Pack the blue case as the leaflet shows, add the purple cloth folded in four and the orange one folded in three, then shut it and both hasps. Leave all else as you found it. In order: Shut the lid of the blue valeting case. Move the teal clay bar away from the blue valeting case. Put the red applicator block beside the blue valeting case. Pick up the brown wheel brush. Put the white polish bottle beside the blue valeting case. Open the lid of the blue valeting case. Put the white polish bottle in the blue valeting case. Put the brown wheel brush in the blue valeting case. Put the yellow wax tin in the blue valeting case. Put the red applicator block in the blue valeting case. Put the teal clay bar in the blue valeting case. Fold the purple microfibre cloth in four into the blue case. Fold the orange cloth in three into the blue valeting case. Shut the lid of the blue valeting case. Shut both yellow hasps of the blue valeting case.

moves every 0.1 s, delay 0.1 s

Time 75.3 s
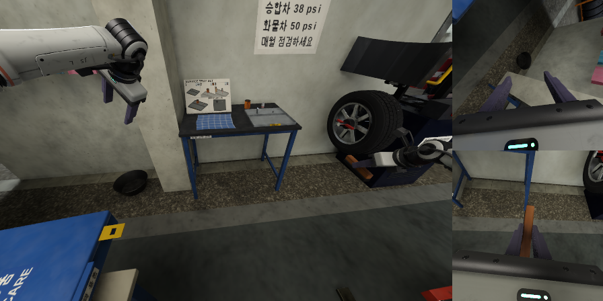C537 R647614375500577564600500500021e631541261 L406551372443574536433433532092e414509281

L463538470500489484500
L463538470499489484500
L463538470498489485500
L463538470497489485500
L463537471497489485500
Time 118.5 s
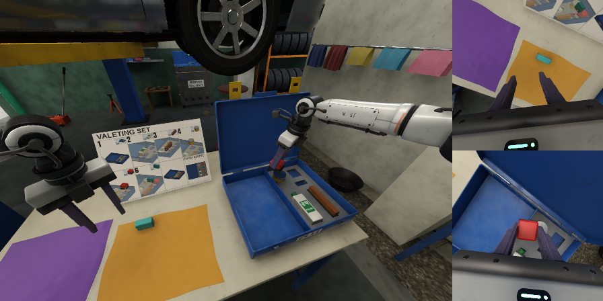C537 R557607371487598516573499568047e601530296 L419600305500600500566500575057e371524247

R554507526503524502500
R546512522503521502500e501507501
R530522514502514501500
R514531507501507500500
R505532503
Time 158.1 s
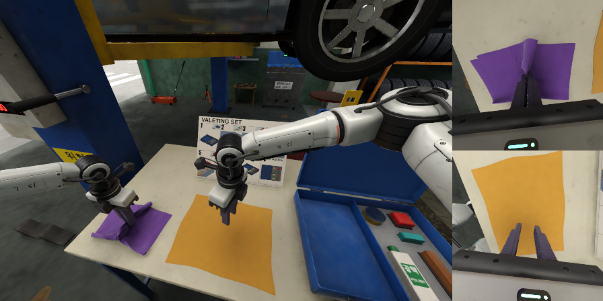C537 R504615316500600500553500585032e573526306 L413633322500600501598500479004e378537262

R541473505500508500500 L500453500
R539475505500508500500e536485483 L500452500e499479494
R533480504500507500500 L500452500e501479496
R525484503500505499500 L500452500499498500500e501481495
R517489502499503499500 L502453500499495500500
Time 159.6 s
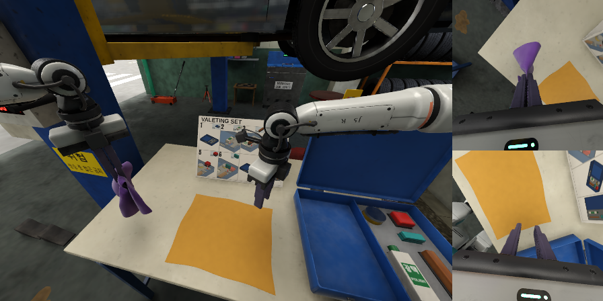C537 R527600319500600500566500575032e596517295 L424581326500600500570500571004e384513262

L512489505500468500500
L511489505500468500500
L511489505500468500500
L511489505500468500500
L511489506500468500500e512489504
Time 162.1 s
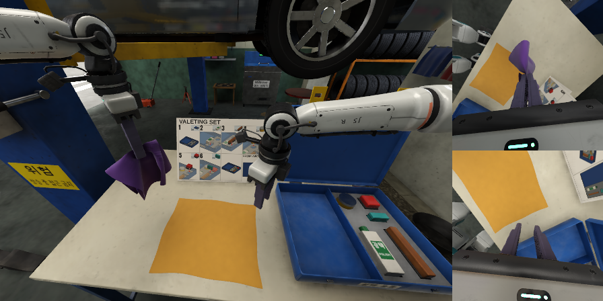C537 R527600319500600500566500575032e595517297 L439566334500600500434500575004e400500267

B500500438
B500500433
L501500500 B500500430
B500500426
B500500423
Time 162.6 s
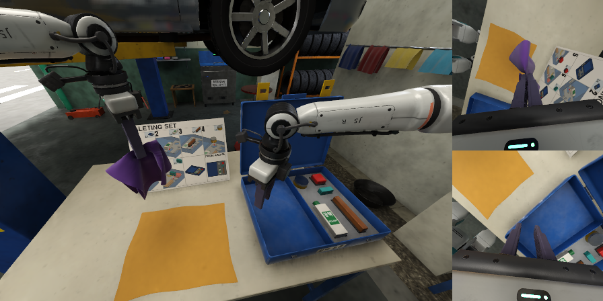C537 R527600319500600500566500575032e594517298 L439566334500600499434500575004e400500266

R501500499 B500500421
B500500420
B500500420
B500500421
B500500423
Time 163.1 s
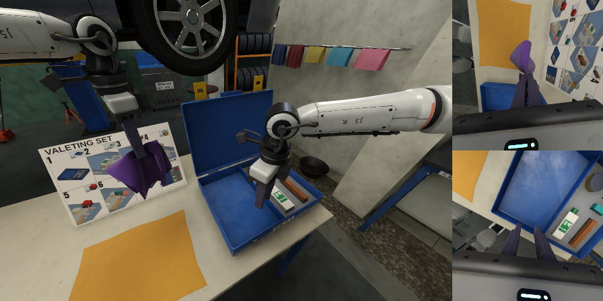C537 R527600319500600500566500575032e594517298 L439566334499600499434500575004e400500266

B500500425
L500500500501500499500 B500500428
B500500432
B500500437
B500500442
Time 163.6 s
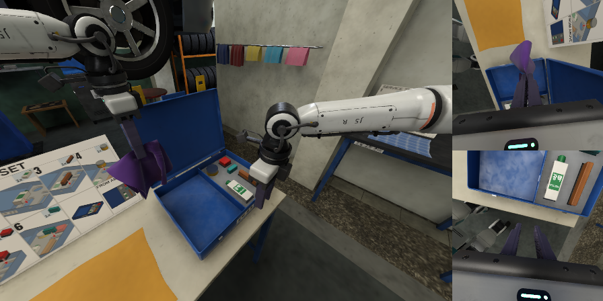C537 R527600319500600500566500575032e595517297 L439566334500600500434500575004e399500266

B500500448
R499500500 L499499499 B500500455
B500500463
L499500500 B500500470
B500500477
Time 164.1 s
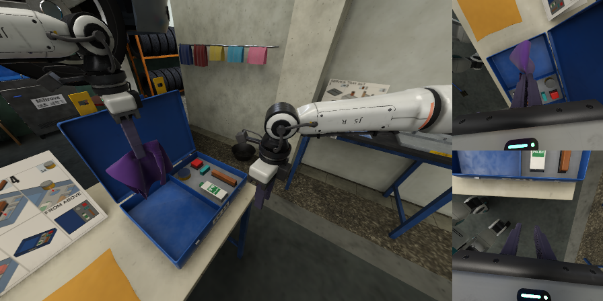C537 R527600319500600500566500575032e596517296 L439566333500600500434500575004e400500267

R500500501 B500500485
R499500501 L499500499
hold
L499500500500500500500
hold
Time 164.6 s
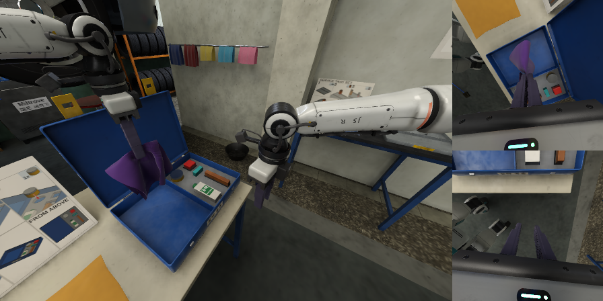C537 R527600320500600500566500575032e596517295 L439566333500600500434500575004e400500268

hold
hold
hold
L492508507500496500500
L484518515500492500500
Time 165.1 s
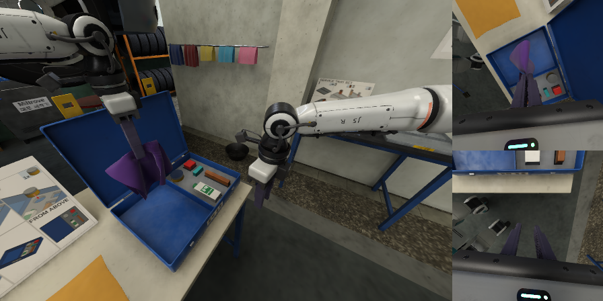C537 R527600320500600500566500575032e596517295 L439567334500600500433500574004e400500269

L478525520500490500500
L476527522500488500500
L478525521501489500500
L481521518501491501500
L485516514501493501500
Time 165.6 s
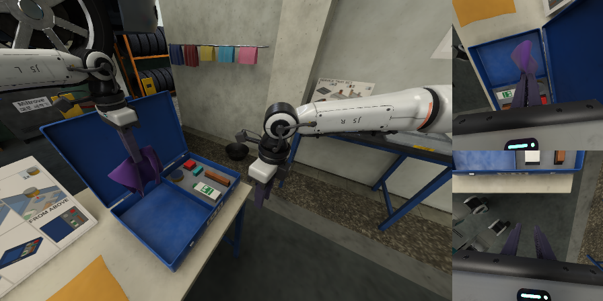C537 R527600320500600500566500575032e596517295 L427580345500600500420501559004e400508274

L490511510500494500500
L495506505
hold
hold
hold
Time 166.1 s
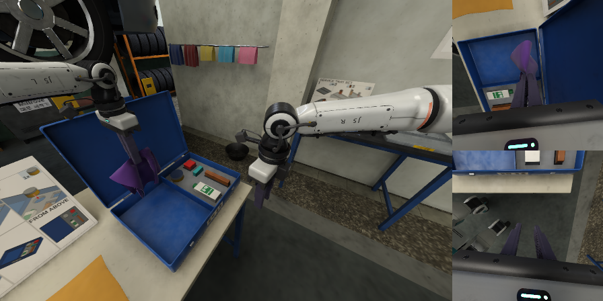C537 R527600320500600500566500575032e596517295 L423584348500600500416500554004e402512276

hold
hold
hold
hold
hold
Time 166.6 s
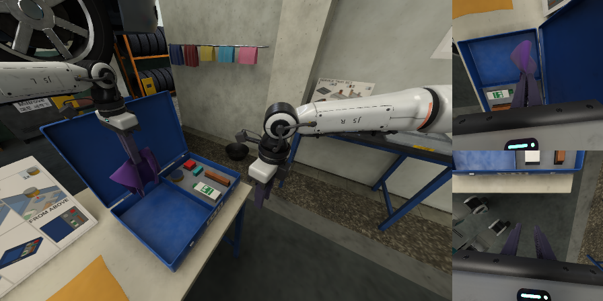C537 R527600320500600500566500575032e596517295 L423584348500600500416500554004e402512276

hold
hold
L498514501
L496529503
L495535503
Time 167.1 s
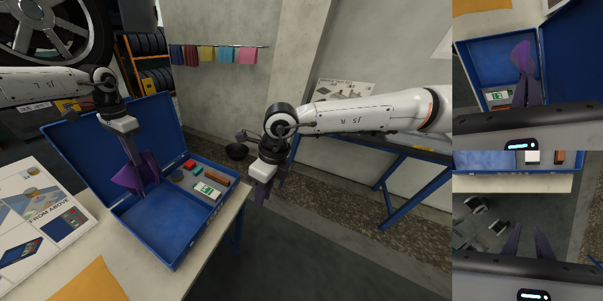C537 R527600320500600500566500575032e596517295 L423588349500600500416500554004e401513277

L496535502
L502534498e499510503
L510531494
L519524489
L525518485
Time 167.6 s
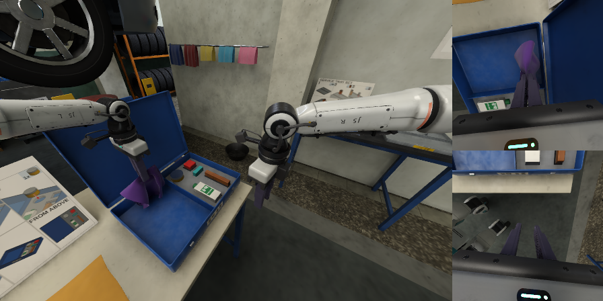C537 R527600320500600500566500575032e596517295 L424607347500600500416500554004e401520279

L527513483
L528513482
L528514482
L527514482
L527515483e502507503
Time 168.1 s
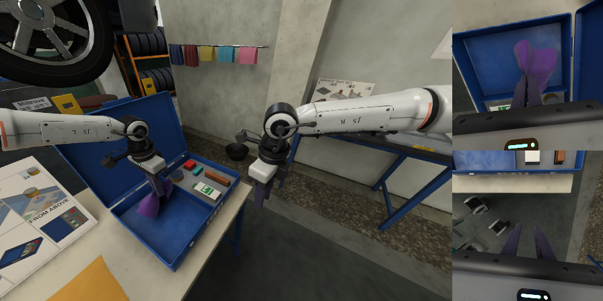C537 R527600320500600500566500575032e596517295 L440615338500600500416500554004e401519279

L527516484e503509504
L526518484e507507506
L525519484
L524522485
L522522486
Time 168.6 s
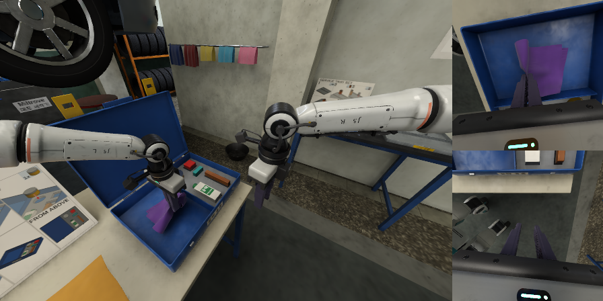C537 R527600320500600500566500575032e596517295 L454625329500600500416500554004e405523282

L518519488
L514515491
L508509495
hold
L500500500
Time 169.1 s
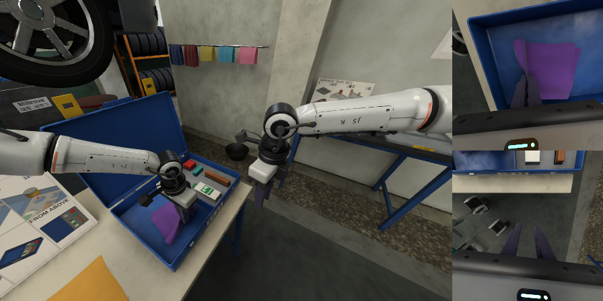C537 R527600320500600500566500575032e596517295 L462633324500600500416500554004e410527285

hold
L500500500500500500528
hold
hold
hold
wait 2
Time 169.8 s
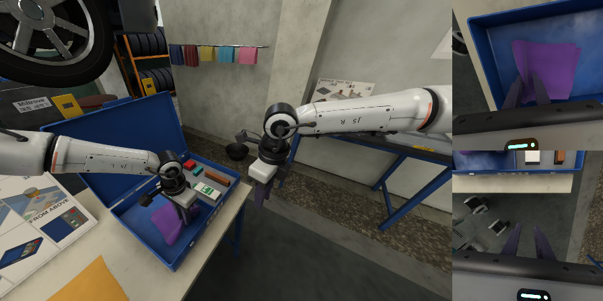C537 R527600320500600500566500575032e596517295 L462633324500600500416500554032e410527285

L501498499
L508491495
L515482490
L516474490
L511470494500502500516
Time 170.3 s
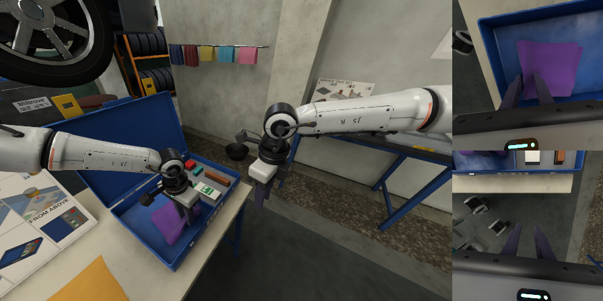C537 R527600320500600500566500575032e596517295 L465629321500600500416500554032e411524285

L499469503501510501500
L488471512503519503500
L481482518503525504500
L478494521503529505500e495498497
L477499522503531506500
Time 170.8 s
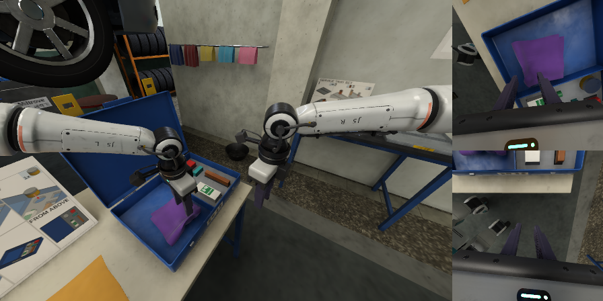C537 R527600320500600500566500575032e596518295 L463614325497600504432495574048e409517282

L477498523504532507500
L477499522503532507500
L477499522502531508500
L478498522501531508500
L477498522501531509500
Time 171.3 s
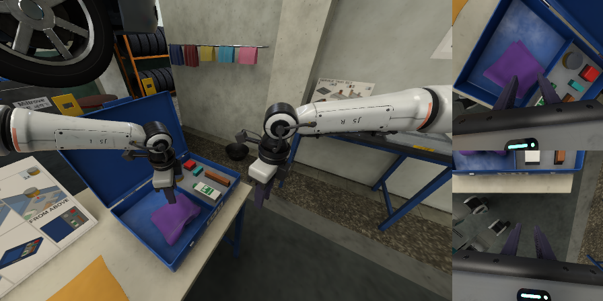C537 R527600320500600500566500575032e596518295 L450614337490599514488485598048e406518281

L477498522501531510500
L477498522501531510500
L477498522500531511500e499499499
L478498522500530511500
L481497520500527511500
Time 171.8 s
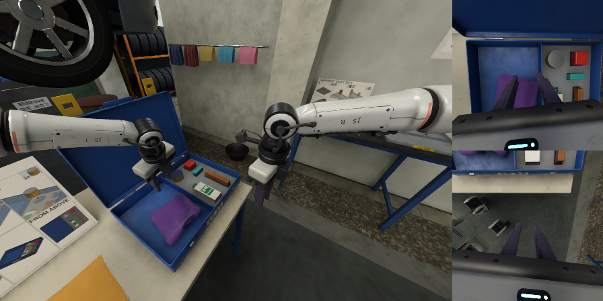C537 R527600320500600500566500575032e596518295 L437613349483596523548488587048e404520281

L482499517499524510500
L486499513499518508500
L491499509499512506500
L496499505500506503500
hold
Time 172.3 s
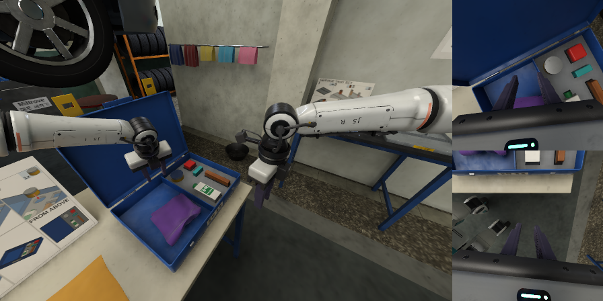C537 R527600320500600500566500575032e596518295 L429612358478593529579500561048e404521281

L500500500500500500500
hold
hold
hold
B492500499
B479500498
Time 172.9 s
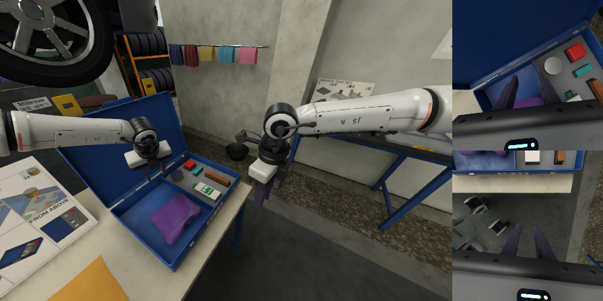C537 R527600319500600500566500575032e596517295 L429612358477593530580500560048e404521281

L500498498 B466500497
B454500495
B446500494
B442500494
B441501494
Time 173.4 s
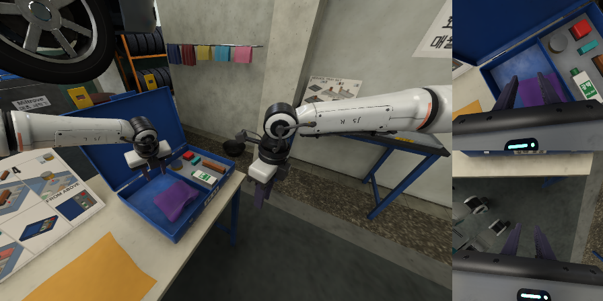C537 R527600320500600500566500575032e596518299 L428612358477593530580500560048e403521284

B445501495
B452500495
B463500496
B475500497
B489500499
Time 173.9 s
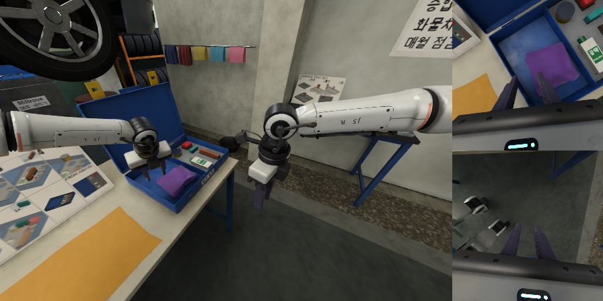C536 R527600320500600500566500575032e596518297 L428611359477593530580500560048e403521283

B499500507
B502500521
L499501500 B501500537
R498499499 L498499498 B500500550
B499500560
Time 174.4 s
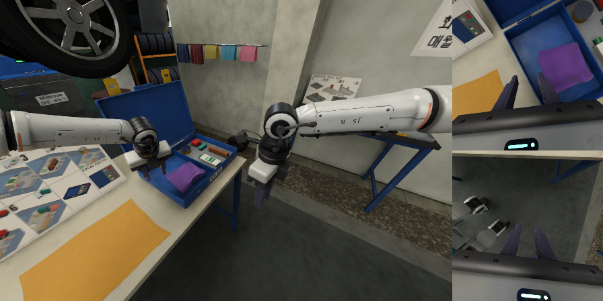C537 R527600320500600500566500575032e598518293 L428612358477593530580500560048e405521283

B499500565
B499500565
B500500561
B500500552
B500500539
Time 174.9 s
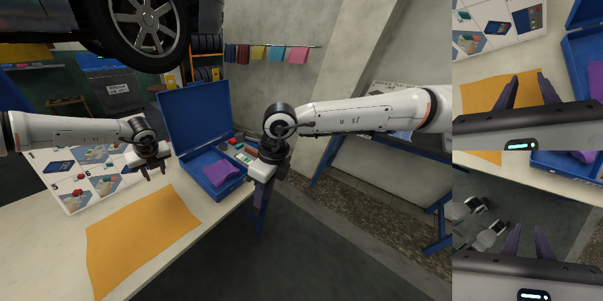C537 R527600320500600500566500575032e598517294 L428611358478593530580500560048e405521283

B500500523
R501500500 L501500500 B500500508
R502500500 L502500501
hold
R500500500
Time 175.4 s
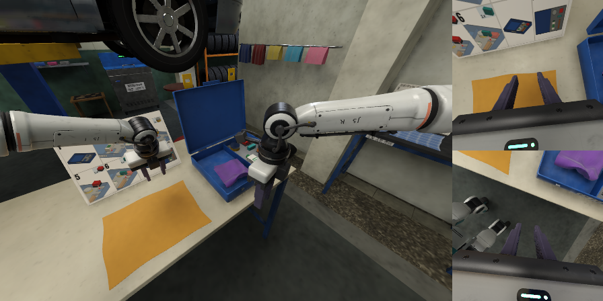C537 R527600320500600500566500575032e596517295 L428611358478593530580500560048e403521281

hold
hold
hold
R496501500501491501516 L500511500
R491502499502482501500 L501523500
R488503499503476501500 L501528500
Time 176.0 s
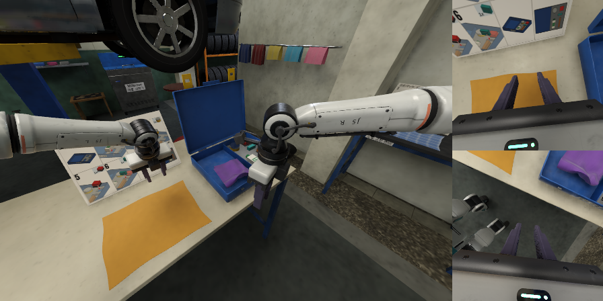C537 R526601320499600501559500581032e596518296 L428615358477593530580500560048e404522281

R487503500504471502500 L500526500
R486503500504470501500 L500521499e497517501
R486503499504470501500 L500515500e496516500
R486503499504470501500 L499508500
R486503499505470500500e495500503
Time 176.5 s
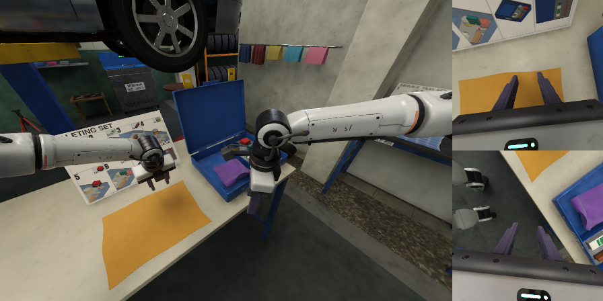C537 R518602319495600507507494600048e594520297 L429626358477593530580500560048e405530283

R486503499505470500500e493499503 L500499500500501500500
R486503499505470499500
R486503499506470499500
R486503499506470499500
R486503499506471499500
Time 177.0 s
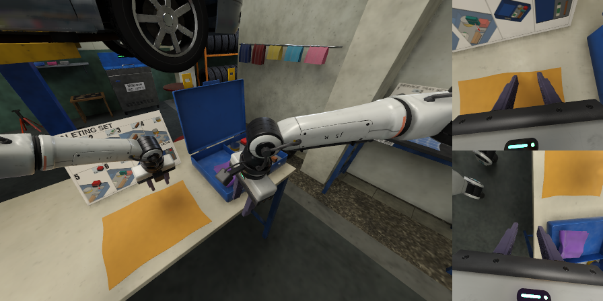C537 R510604319491599513451484586048e590521300 L429626358478593530581500559048e404531283

R486503499506471498500
R486503499507470497500e492497503
R486503499507470497500
R484503499507471497500
R481505499508471497500
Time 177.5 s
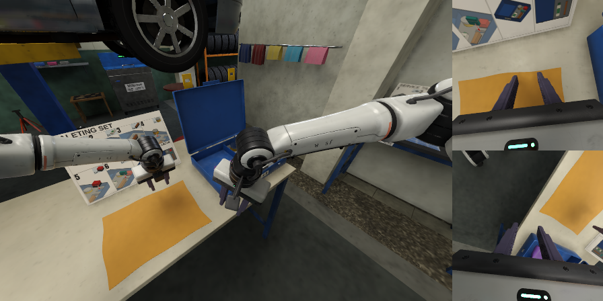C537 R502606318486597519412479543048e585521302 L429626358478593530581500559048e404531283

R476507498508471496500
R471510497508471495500
R464513497508471495500
R458515496509472496500
R454517495509472495500e454506505
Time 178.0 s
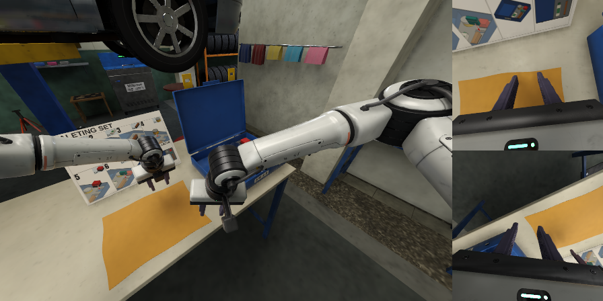C537 R486611317482595525402485485048e571523305 L429626358478593530581500559048e404531283

R451518494509472495500e449505501
R455520495508475495500e456509499
R464520496507480496500
R478521498505488498500
R491520499502495500500
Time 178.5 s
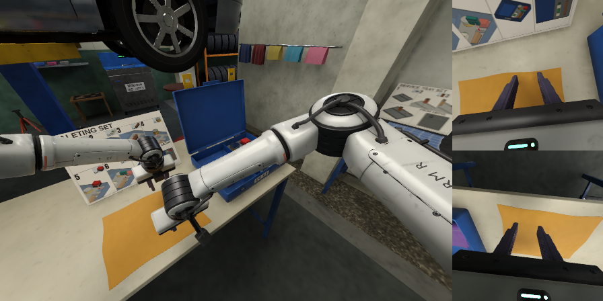C537 R463622314479593530418500442048e546528306 L429626358478593530581500559048e404531283

R498512500
hold
hold
R500511499 L500512500
R500522500 L500523500
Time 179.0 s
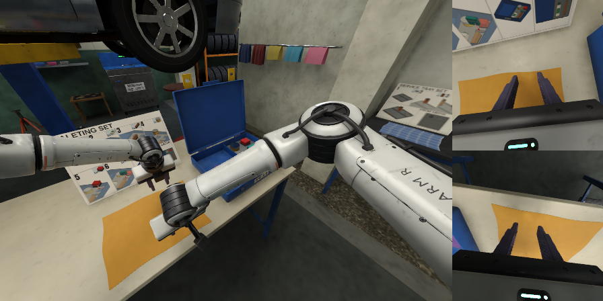C537 R461627314478593530420500440048e543532306 L429627358478593530581500559048e404531283

R500523501 L500523500
R500518500 L500517500
R500513500 L500513500
R501510500 L501511500
R500506500 L501506500
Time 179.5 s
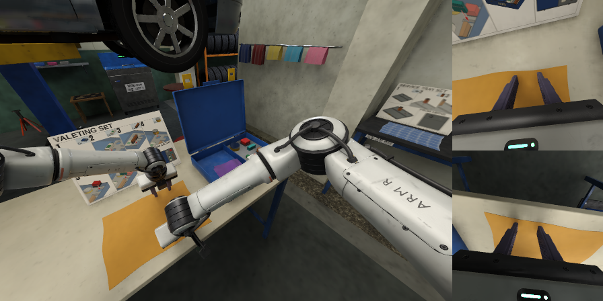C537 R461638314478593530420500440048e541538306 L429637358478593530581500559048e406537285

hold
hold
R501502500500500500490 L500502500500500500490
R501502500500500500490 L500502500500500500490
R500502500500500499490 L500502500500500500490
hold
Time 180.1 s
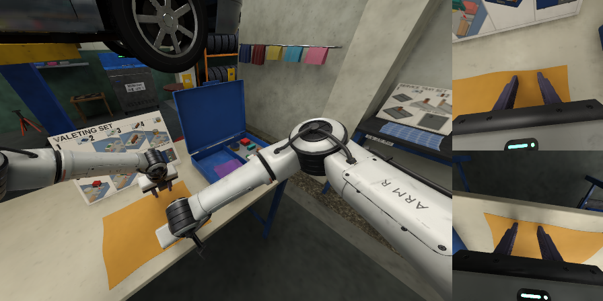C536 R461638315477592531420500440048e541539306 L429638358478593530581500559048e406538285

R501502500499500500490 L499502500500500500490
R501502500499500500490 L499502500500500500490
R501502500500500499490 L499502500500500500490
R501502500500500499490 L500502500499500500490
R501502500500500500490 L500502499499500500490
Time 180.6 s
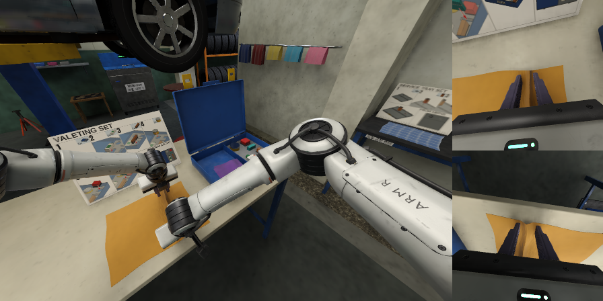C537 R461638314478593530420500440030e541539306 L429638358478592531580500559028e406538285

R501502500500500500490 L500502500500500500491
R501502500500500500490 L500502500500500500491
R500502500500500499491 L499502500500500500495
R500502500499500499494
R501502500499500500495
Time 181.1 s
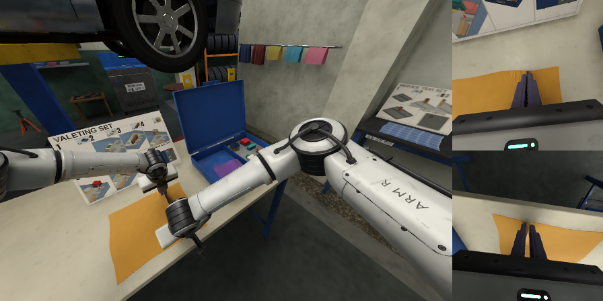C536 R461638314478593531420500440009e541539306 L429638358478593530580500559003e406538285

hold
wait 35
L499501500
R500500500 L499499500
R500498500 L499497500
R500497500
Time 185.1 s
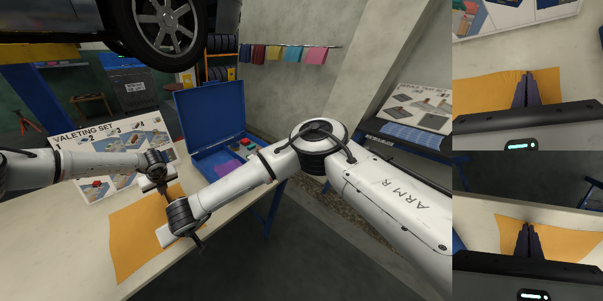C537 R461638314477593530420500440003e541539306 L429638358478593530580500560003e406537285

hold
hold
hold
R500483500 L500482500
R500465500 L500464500
R501456499 L500455500
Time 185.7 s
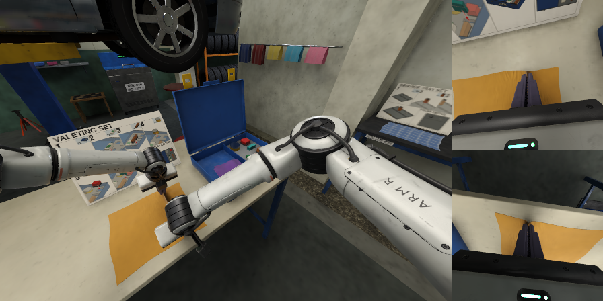C537 R461634314477593530420500440003e542537306 L429634358478593530580500559003e405535284

R501455499 L500455499
R500454500 L500454500
R500453500 L499454500
R500453500 L500453500
R500454500 L500453500e501476493
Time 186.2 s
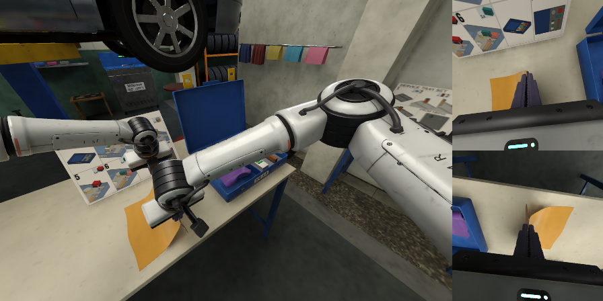C537 R461608314477593530420500440003e547522305 L429609358478593531581500559003e401522280

R500454500 L500453500
R500454501 L500454500
R500454500 L499454501
R500455501 L499455501500499500500
R505461507500496499500 L499461501500495500500
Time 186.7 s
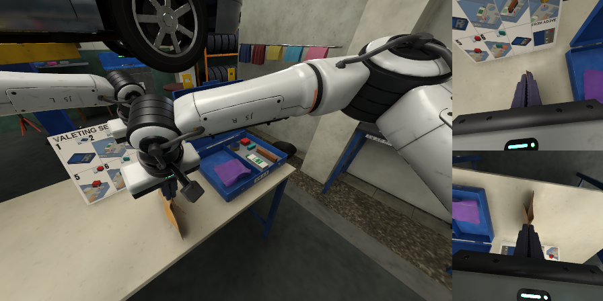C537 R461582314477593530420499440003e551510301 L429582358478593530580500559003e402511276

R510471514500491499500e518492498 L498471503500491500500
R515484521500487500500 L497484505500487500500
R517493525500485500500 L496493504500484501500
R516497526500484500500 L497498503500484501500
R515498524500485500500 L498498503500486500500
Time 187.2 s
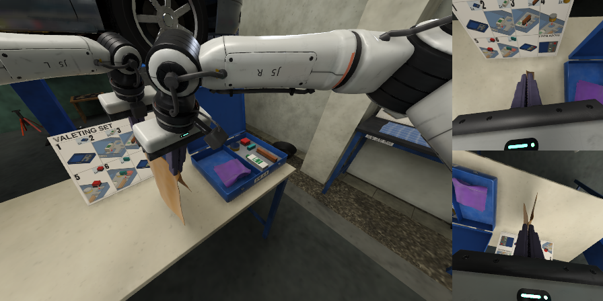C537 R468568323473593525432500426003e561508301 L427568360472593525567500574003e408506277

R512499518500489500500 L498498502500489500500
R508498513501492500500 L499499501500492500500
R503499507
L499500500
hold
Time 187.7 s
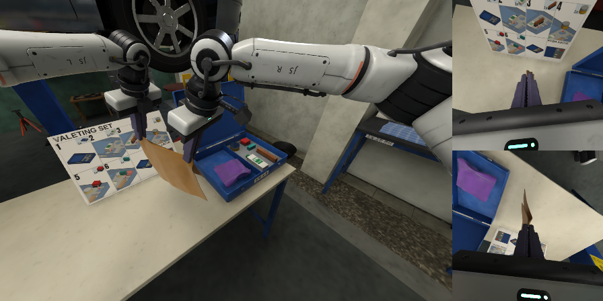C537 R473567332468593520447500415003e568513303 L427567360468593520553500585003e414507280

hold
hold
B500500498
L500500500500499500500 B500500489
B500500474
